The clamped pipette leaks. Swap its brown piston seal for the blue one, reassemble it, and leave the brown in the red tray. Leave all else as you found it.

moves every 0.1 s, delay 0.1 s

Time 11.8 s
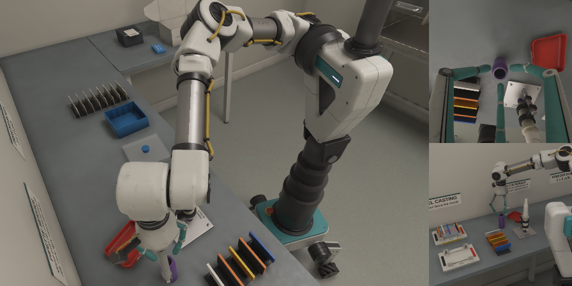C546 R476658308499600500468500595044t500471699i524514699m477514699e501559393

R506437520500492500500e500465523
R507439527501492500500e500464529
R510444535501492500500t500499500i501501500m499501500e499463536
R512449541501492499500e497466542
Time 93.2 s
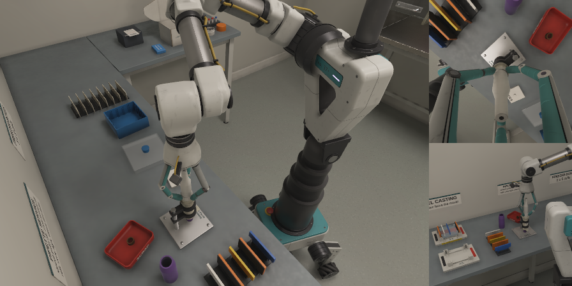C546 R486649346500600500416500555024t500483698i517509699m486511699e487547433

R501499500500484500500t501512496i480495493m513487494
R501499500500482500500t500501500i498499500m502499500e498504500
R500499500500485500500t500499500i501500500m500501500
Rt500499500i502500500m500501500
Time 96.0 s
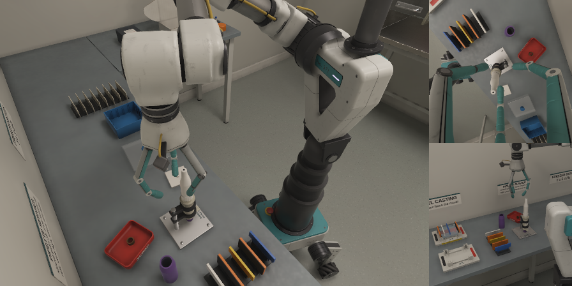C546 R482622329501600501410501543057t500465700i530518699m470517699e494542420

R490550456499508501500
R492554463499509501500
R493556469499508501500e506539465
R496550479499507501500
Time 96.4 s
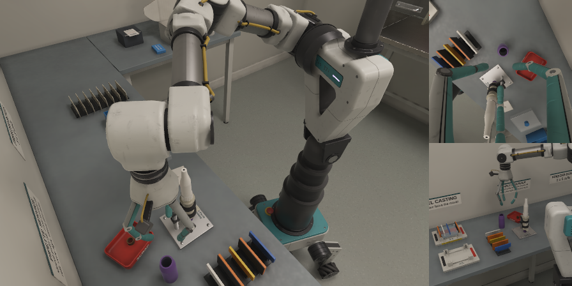C546 R478639314501600501415500552057t500465700i530518699m470517699e497554403

R498540487500505501500
R500523495
R501510499
hold
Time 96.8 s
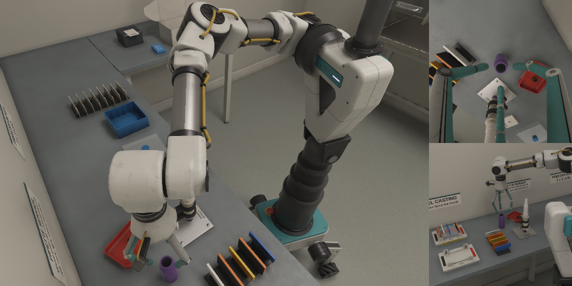C546 R477653308500600501418500557057t500465700i530518699m470517699e498564395

hold
hold
hold
hold
R501499501
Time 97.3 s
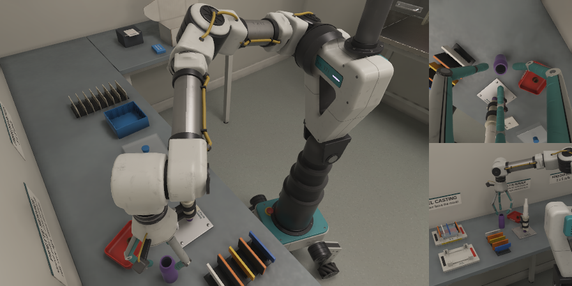C546 R476655308500600501418500558057t500465700i530518699m470517699e498564396

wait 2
R500507500499501500500
R500517499
R500530499
R501536499t500503500i498498500m502499500e499519495
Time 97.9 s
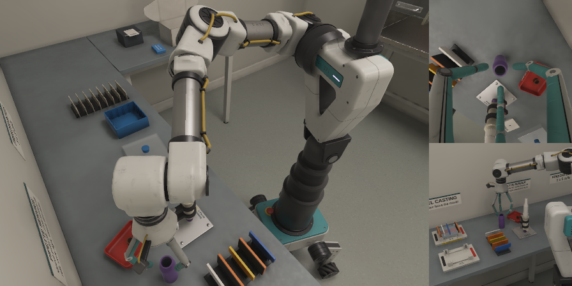C546 R476658308500600500419500558057t500465700i530518699m470517699e497565396

R502532500t500504499i496498499m504498499
R502524500t500510498i488493498m512493498
R501513500t500501500i498499500m501499500
Ri502501501m498501501
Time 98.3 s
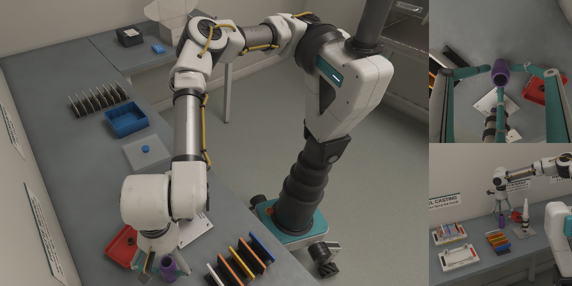C546 R476669308500600500419500558041t500472698i523513698m478513698e497571394

hold
Rt500503500i498499500m502499500
Rt500505500i496498500m504498500
Rt500505500
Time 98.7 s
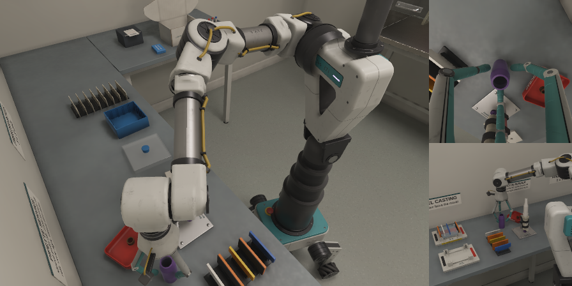C546 R476670307500600500419500558046t500471699i525515699m475515699e497572394

Rt500505500i496498500m504498500
Rt500505500i496498500m503498500
Rt500505500i496498500m503498500
Rt500501500i500499500m500500501
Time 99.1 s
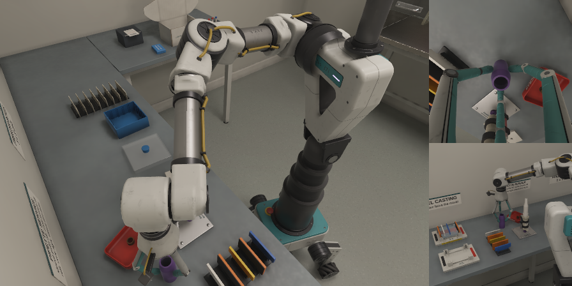C546 R476670307500600500419500558036t500477700i521513700m479512699e497572394

Rt500507498i491494497m509495497
Rt500514495i482489493m519489493
Rt500519493i475485490m525486490
Rm523486491
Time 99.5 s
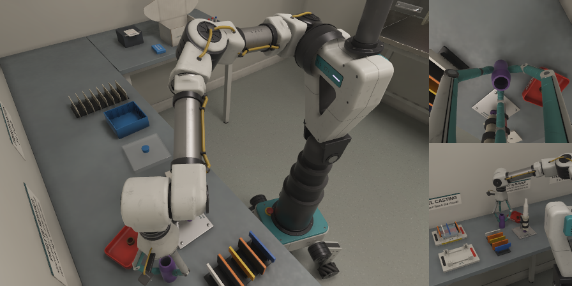C546 R476670307500600500419500558033t500479699i520512699m480512699e497572394

Rm523486491
Rt500517495
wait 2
R501486501500499500500
R501471501
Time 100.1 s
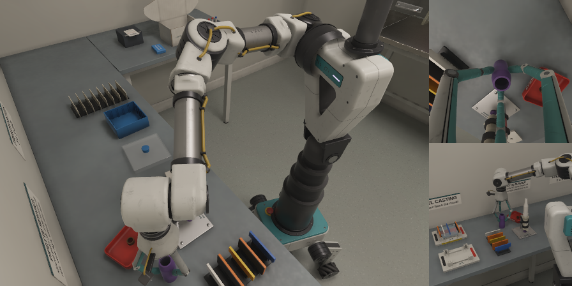C546 R476670307500600500419500558032t500479698i520512699m480512699e497572394

R502451504500497500500
R504440507500495500500e502468512
R505433513500493500500e501462517
R506431518500493500500
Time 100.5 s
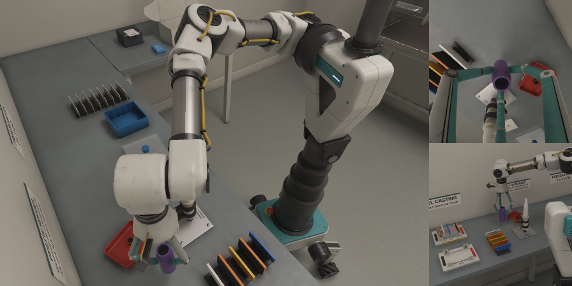C546 R476654309500600500417500555032t500479698i520512699m480512699e497565397

R508433524500493500500
R508435529500493499500
R509438534500493499500e498464535
R511440538501493499500
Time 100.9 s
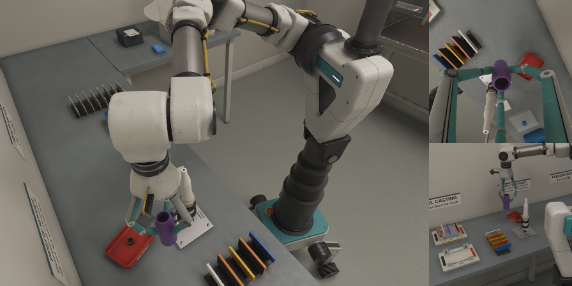C546 R479631317500600499412500548032t500479698i520512699m480512699e496551407

R512443541501493500500
R514446545501493500500
R514453548500493500500
R514462549500493500500e499479549
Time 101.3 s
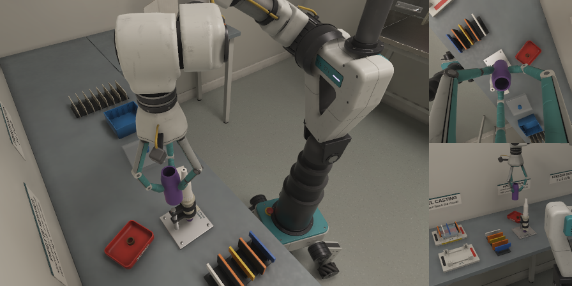C546 R482612332500600499408500540032t500479698i520512699m480512699e496538421

R512482542501494500500e498487541
R510502531501496499500e496496529
R506525516
R503541505501499499500
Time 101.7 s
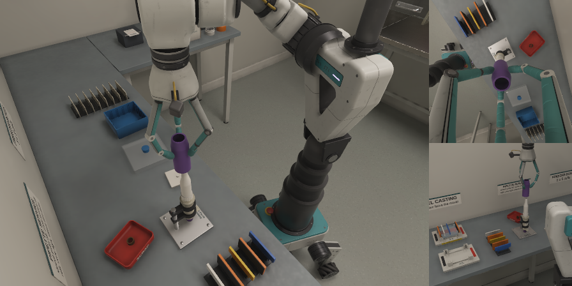C546 R486606346500600499406500534032t500479698i520512699m480512699e495532437

R502550500
R502552499
R502547499e490517498
R502539499
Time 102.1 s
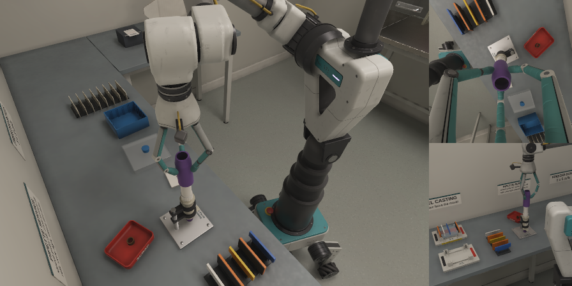C546 R486623347501600500406501533032t500479698i520512699m480512699e491538438

R502524499
R502511499
hold
Rt500516496i475486491m524486491
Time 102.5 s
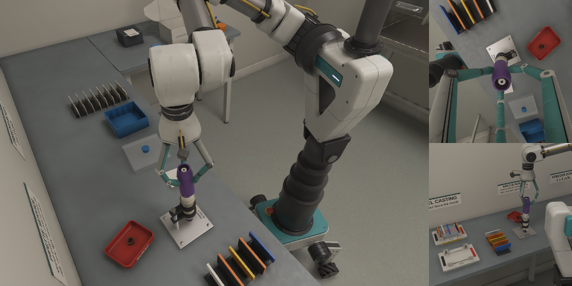C546 R487632346501600500406501533032t500479698i520512699m480512699e489542437

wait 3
R501499499
hold
hold
R501500499t500527490i465479483m536480483
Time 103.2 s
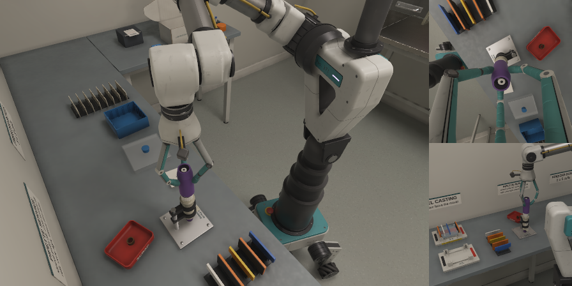C546 R486632346501600500406501533032t500479699i519512699m480512699e489542437

R501502499t500534486i456474477m545475476
R501505499t500535485i455474475m546475475
R501506499t500534486i455473475m546474475
R501506499
R502506499
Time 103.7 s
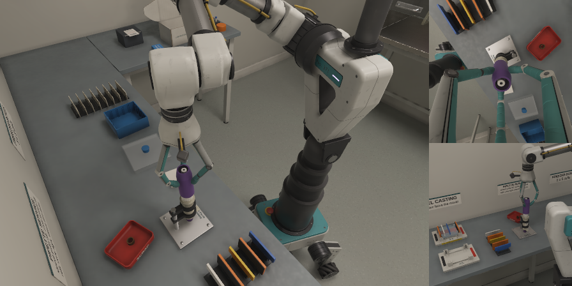C546 R486633346501600500406501533031t500480698i519513699m481512699e489542436

R502506499
R502506499
R502505499
R502505500
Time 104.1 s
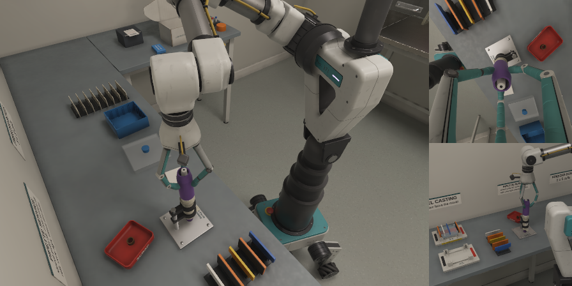C546 R486636346501600500406501533031t500480698i519513699m481512699e488544436

R501505500
R501506500
R501506499
R501506499
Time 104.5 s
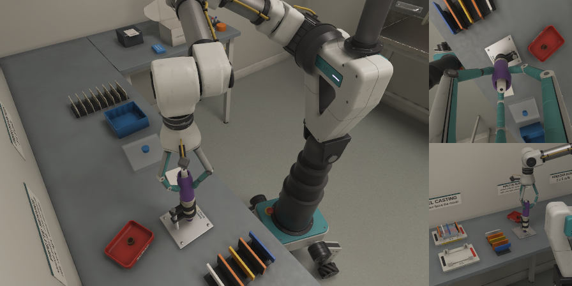C546 R486637346501600500406501533031t500480698i519513699m481512699e488545436

R502506499
R502506500
R502507500
R501508500t500532487i454473475
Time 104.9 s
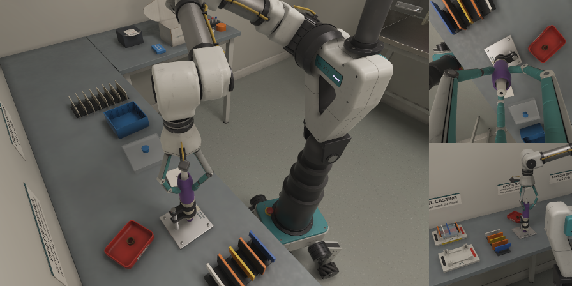C546 R486639346500600500406500533031t500480698i519513699m481512698e488545436

R501510500
R501511500
R501512500
R500500499500500500500t500535485i456473476m544474477
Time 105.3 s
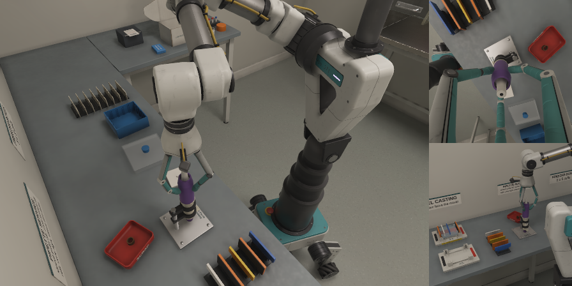C546 R486640346500600499406500533031t500480698i519512698m481512698e487546436

R501499500
hold
hold
hold
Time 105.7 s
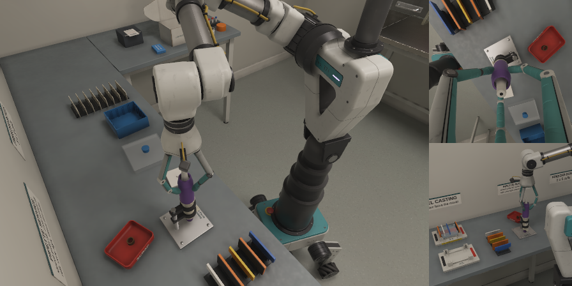C546 R486640346500600499406500533031t500479698i519512698m481511698e487546436

hold
R502499500501500499500
R502497500
hold
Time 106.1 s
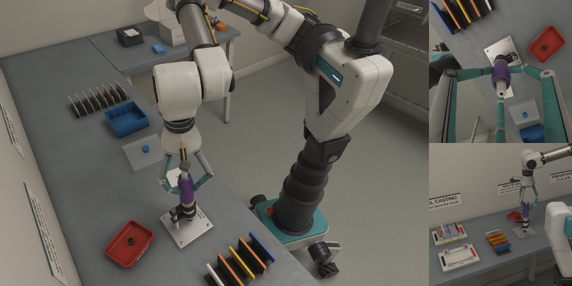C546 R486640346500600499406500533031t500480698i519512698m481511698e487546436

R502497500500500500500
hold
hold
R501498500t500518494i476486491m523486491
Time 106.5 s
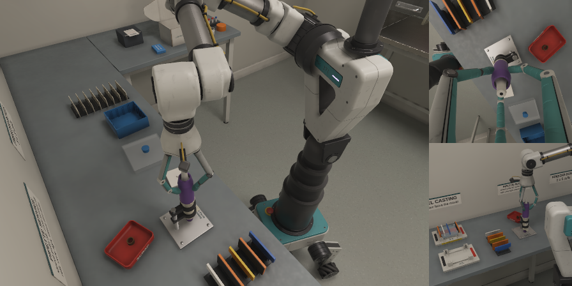C546 R486639346500600500406500533031t500480698i519512698m481512698e488546436

R501499500t500501500i500500501m500500501
Rt500499500i501500500m499500500
R501497500
R501487500t500500499i499500499m500500499
R501473500t500500499i500500499m499501500
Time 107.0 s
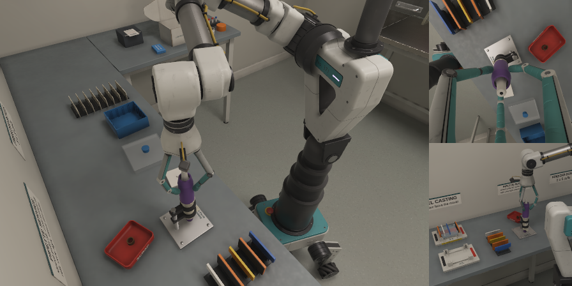C546 R486639346500600500406500533036t500477698i522513699m479512699e487546436

R502454500t500492500i506504500m493504500
R503442501500499500500t500494501i504502500m496502500e512477506
R508439508500496500500t500490502i508504501m492504501
R515443517500493500500t500488501i510505501m490505501
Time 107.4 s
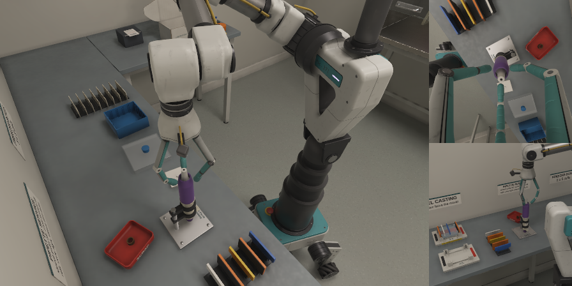C546 R486627346500600500406500533047t500471698i526516699m475515698e490541438

R526453530500490500500t500484501i513507501m486508501
R533464539500489500500t500485500i513508500m486508500
R533477538501490500500t500490500
R528487532501493500500m495503500
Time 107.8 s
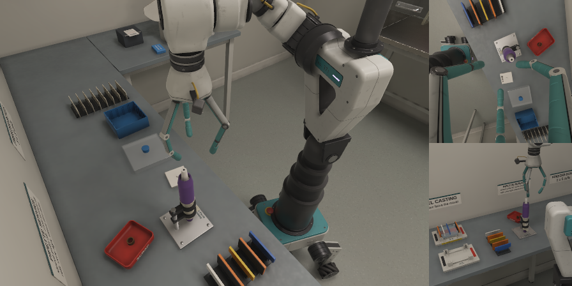C546 R493610355500600499403500524079t500453700i540523700m461523700e494533448

R518495518501496500500i502501500e504495517
R509498508
hold
hold
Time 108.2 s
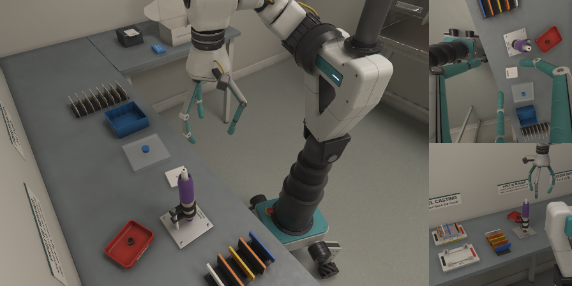C546 R500606364499600499401500517090t500449699i544526700m456526700e495531455

hold
hold
hold
hold
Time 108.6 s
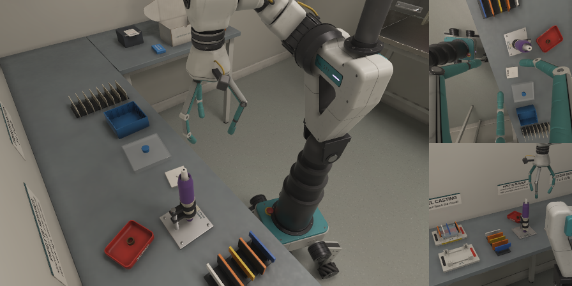C546 R500607364500600500401500517090t500449699i544526700m456526700e495530455

hold
hold
hold
hold
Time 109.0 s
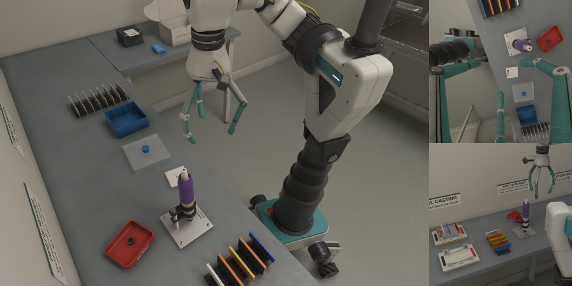C546 R500607364500600500401500517090t500449699i544526700m456526700e495530455

hold
hold
hold
hold
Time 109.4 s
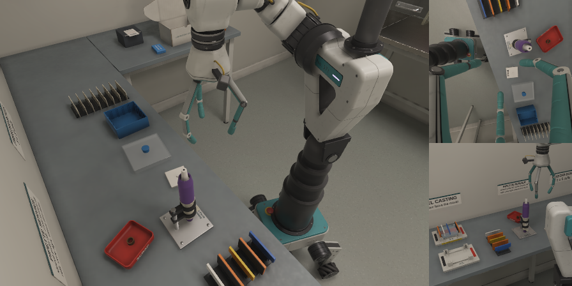C546 R500607364500600500401500517090t500449699i544526700m456526700e495530455

done
